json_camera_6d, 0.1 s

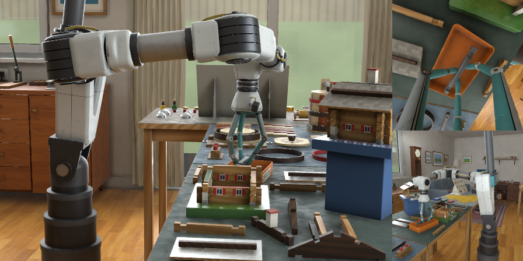R 138 89 1756, -2 98 19, -95 -8 31, 27, tips 0 -7 199, 23 14 199, -23 14 200. Base. Camera 425, 1 -99 -16
{"arm": {"position": [0.138, 0.089, 1.756], "rotation": [-0.317, 0.170, -0.933, -0.948, -0.076, 0.308], "gripper": 0.027, "thumb": [0.000, -0.007, 0.199], "index": [0.023, 0.014, 0.199], "middle": [-0.023, 0.014, 0.200]}, "base": [0.000, 0.000, 0.000]}

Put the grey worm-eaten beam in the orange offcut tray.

{"arm": {"position": [0.138, 0.116, 1.760], "rotation": [-0.312, 0.170, -0.935, -0.950, -0.080, 0.303], "gripper": 0.012, "thumb": [0.000, 0.001, 0.196], "index": [0.020, 0.009, 0.199], "middle": [-0.019, 0.008, 0.199]}, "base": [0.000, 0.000, 0.000]}
